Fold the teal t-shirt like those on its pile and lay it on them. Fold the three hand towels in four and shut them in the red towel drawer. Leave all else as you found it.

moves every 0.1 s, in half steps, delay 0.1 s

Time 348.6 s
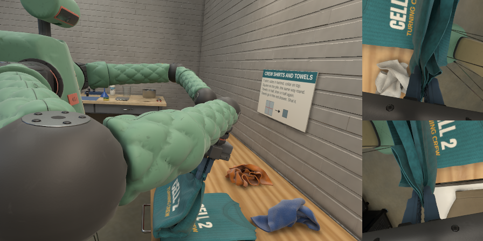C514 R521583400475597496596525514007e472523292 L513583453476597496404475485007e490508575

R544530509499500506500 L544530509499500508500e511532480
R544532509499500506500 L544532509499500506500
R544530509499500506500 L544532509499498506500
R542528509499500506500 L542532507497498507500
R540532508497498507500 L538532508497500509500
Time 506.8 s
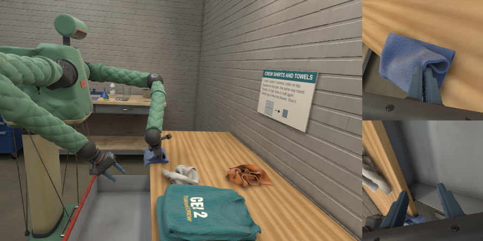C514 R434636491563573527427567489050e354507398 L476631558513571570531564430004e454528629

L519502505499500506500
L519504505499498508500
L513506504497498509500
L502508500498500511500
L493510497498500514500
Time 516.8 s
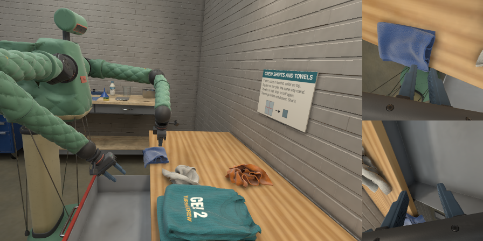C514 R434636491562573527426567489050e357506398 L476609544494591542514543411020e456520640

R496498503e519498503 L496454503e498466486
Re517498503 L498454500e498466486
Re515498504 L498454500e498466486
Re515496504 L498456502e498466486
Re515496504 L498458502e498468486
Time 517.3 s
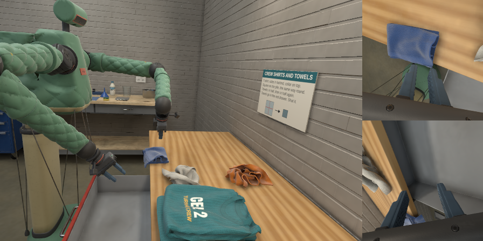C514 R434636491563573527427567489050e361504399 L476598544494591542514542411020e456509640

Re513496504 L496462503e498472486
Re511498504 L496466503e498478486
R498494502 L498472502e498484486
L498478502e498490486
L496486501e498498486
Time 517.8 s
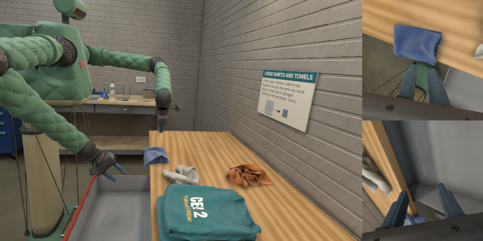C514 R434636491562573527426567489050e364502399 L477589544494591542514542411020e456500640

R498496500 Le498502486
hold
L498494502
hold
hold
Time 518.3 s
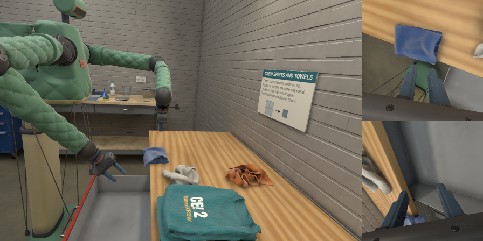C514 R434636490562573527426567489050e364502399 L477588544494591542514543411020e456498640

L504496536493514497500
L511496569487526496504
L517494591483532495500e504482599
L514494589483532495500e499484595
L514494585485532494500e495486594
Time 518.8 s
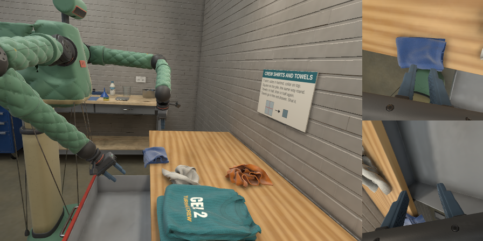C514 R434636491563573527427567489050e364502399 L479587557503594534498534406024e456495655

R498498500 L513496583485532494500e490492599
R501498506499502496500 L515496581485532494500e486494600
R507496517498504490500 L515494583485532496500e480492604
R512498535498506488500 L513496583485532496500
R518494548496506486500 L513494583485532494500
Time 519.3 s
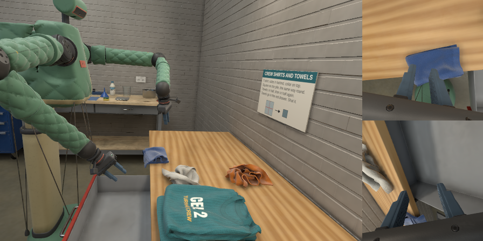C514 R435636493566571525429570490050e364504400 L483587578515597518472522407024e453491683

R522492559496506486500e529558516 L513494583485532494500e466498601
R521496570498506488500e534568521 L511496583483532495504e462500601
R522496575498504488500e534574525 L511494583483530495500
R519498578496504486500e537582529 L511496581485530494500
R514496575496506486500e535578529 L511494579485532494500
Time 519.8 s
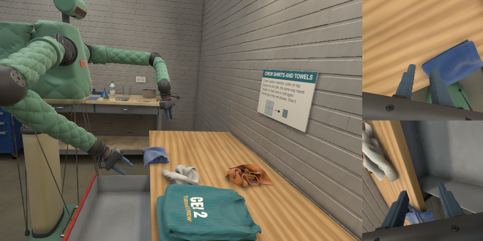C514 R441635510574564521437577491050e371520404 L487586600523597498447511416028e442489713

R509496571498506488503 L511494579485532496500
R503496570498504488500 L511492581485530496500
R502498573500502488500 L511492583485532494500
R500500573500502490500 L509494584483532495500e437508577
R497502571500502490505 L509494582483532495500
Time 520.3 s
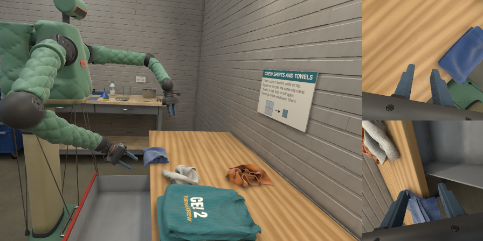C514 R443635529581556517445583492053e378539412 L491585621524595478425504434028e426491738

R496506576500502490500 L511494583483532495500
R496508578500502490500 L509494582485532494500
R496508578500502490500e526576559 L509494582485532494500e443518552
R494508578500502490505e526572561 L507494580485532494504e446522545
R493510582500502490500 L509492584485532494500e446532541
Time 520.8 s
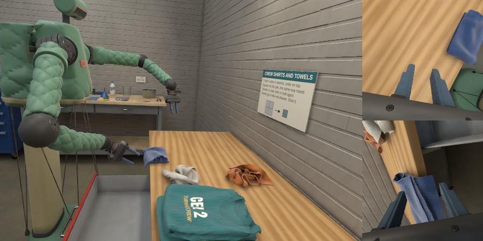C514 R443637548586548515452588493063e382559424 L494584642519589459409499458028e409494756

R491512582499502492500 L507494582485532494500e451538534
R490512587500502490500 L507492584483532495500e454538530
R491510581500502490500 L506492576485530494500e467534520
R490508554 L504496550489520496500
R495500517500502498505
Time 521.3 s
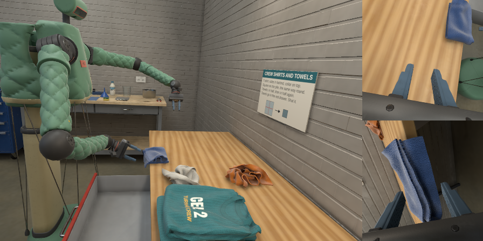C514 R441641570590541514460591494063e386578441 L496583663509582443401500484032e394501766

L497496496500502500503
L497496494502500500500
R498498498500498500497 L497496496502500500495
R498498500
R498498500500500500500
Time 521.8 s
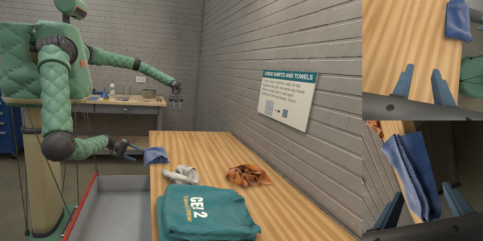C514 R441641570590541514460591494065e386580443 L496583663508582443401500486030e393502766

hold
hold
hold
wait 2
R499498496 L497498494
L499498494
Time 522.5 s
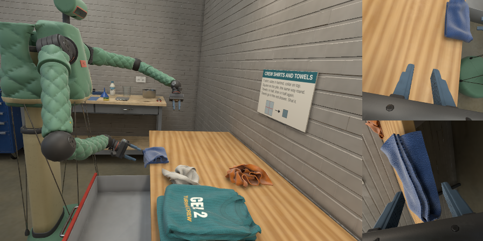C514 R441641571590541513460591494065e386581443 L496583664508582443401500486030e393502766

hold
hold
R498498498
R498498498500500500508
R500502500
R504508501500500500515
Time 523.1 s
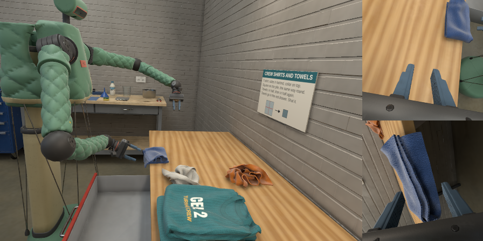C514 R441641570590541513460591494066e386580443 L496583663508582443401500486030e393502766

R509512503
R512512502500500500508
R517508503
R519506503500500500507
R521504503
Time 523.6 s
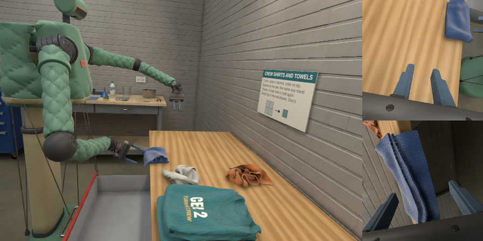C514 R444644571590541513460591494095e387581445 L496583663508582443401500486030e393502766

R523502502
R529498503
R535498504
R541498506e529496514
R546498507e531494515
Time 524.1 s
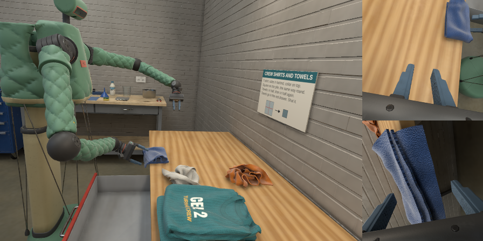C514 R452645572590541513460591494095e390582447 L496583663508582443401500486030e393502766

R541496506e526496512
R533496503502500500489
R516494501
R506488499500500500487
R500484498
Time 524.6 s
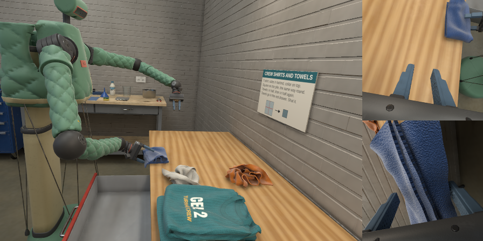C514 R460644574590541514460591494074e394581448 L497583663508582443401500486030e393502766

R498482498500500500489
R498480498
R498478498500500500489
R498478498
R498478498500500500489
